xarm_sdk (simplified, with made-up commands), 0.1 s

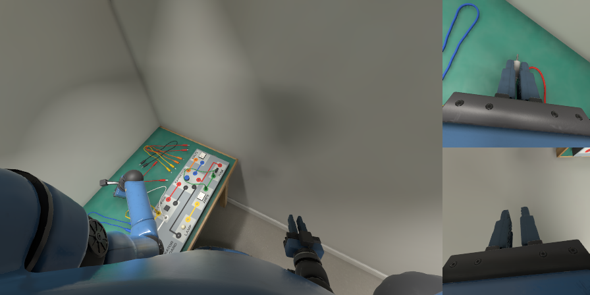R 284 -215 255, 87 0 -49, 0 100 0, 18. L 342 572 47, -8 66 -75, 99 14 2, 10. Base. Camera 101 12 900, 57 9 -82, 16 -99 0
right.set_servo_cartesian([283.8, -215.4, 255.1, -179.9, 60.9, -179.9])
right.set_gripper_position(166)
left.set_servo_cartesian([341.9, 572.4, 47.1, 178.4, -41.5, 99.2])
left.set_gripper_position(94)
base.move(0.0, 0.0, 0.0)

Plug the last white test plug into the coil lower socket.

right.set_servo_cartesian([283.6, -215.7, 255.1, -179.9, 60.9, -179.9])
left.set_servo_cartesian([359.3, 564.0, 83.6, 171.4, -39.8, 109.5])
left.set_gripper_position(4)
base.move(0.0, -0.2, 0.0)
